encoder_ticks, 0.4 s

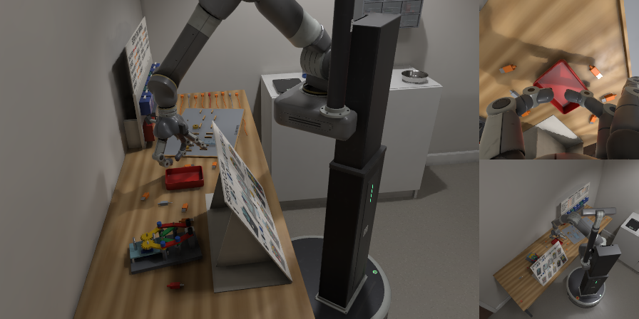R joints -70 41 -25 107 18 44 104, 399 405 938, -1 2 -100, 2 -100 -2, 17, tips 0 -21 158, 30 122 159, 0 19 160, -30 125 157. Torso joints 850. Base. Camera -486 1220 1611, 52 -70 -50, -81 -58 -4
1255,2514,1762,3270,2250,2544,3234,17,0,-21,158,30,122,159,0,19,160,-30,125,157,850,0,0,2048

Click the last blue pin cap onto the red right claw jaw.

1345,2522,1720,3296,2301,2531,3255,18,0,-22,158,30,126,156,0,19,160,-30,125,157,850,0,0,2048
